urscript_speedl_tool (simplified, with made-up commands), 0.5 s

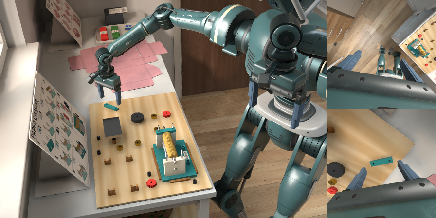R -274 1005 1489, 1 100 0, -82 0 57, 88. L 239 587 789, 0 100 0, -66 0 75, 110. Base. Camera 1065, -2 58 81, 100 4 0

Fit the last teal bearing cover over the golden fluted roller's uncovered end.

right: speedl(in_tool([0.000, 0.000, 0.069, -0.01, -0.02, 0.00]), a=5)
right: rq_move(52)
left: speedl(in_tool([0.000, 0.000, 0.000, 0.00, 0.00, 0.00]), a=5)
left: rq_move(0)
set_base([0.000, 0.000, 0.000])
